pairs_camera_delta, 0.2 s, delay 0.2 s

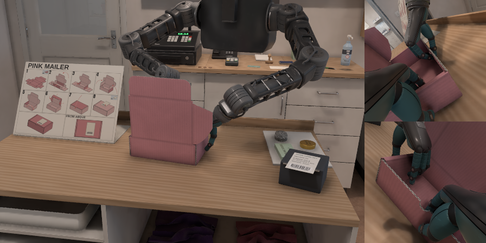R -46 49 1369, -1 92 39, -3 39 -92, 0, tips 16 41 123, 21 55 123, 6 51 125, -12 51 122. L 66 87 1269, -8 93 36, 95 18 -25, 40, tips 15 -28 123, 21 -95 127, 4 -70 126, -13 -78 122. Base. Camera 547, 0 -94 -34

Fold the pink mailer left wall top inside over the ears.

R: position x=+0 y=+7 z=+6 rotation rx=+0.6 ry=+0.1 rz=+0.0 thumb thumb_x=-2 thumb_y=+30 thumb_z=-15 index index_x=-1 index_y=-15 index_z=-7 middle middle_x=-1 middle_y=-14 middle_z=-8 ring ring_x=+0 ring_y=+0 ring_z=+0 | L: position x=+7 y=-4 z=-2 rotation rx=+0.0 ry=+0.0 rz=-0.9 grip=-22 thumb thumb_x=+1 thumb_y=-7 thumb_z=-2 index index_x=+0 index_y=+5 index_z=+0 middle middle_x=+0 middle_y=+11 middle_z=-2 ring ring_x=+0 ring_y=+2 ring_z=+0 | base forward=+0 left=+0 turn_left=+0.0
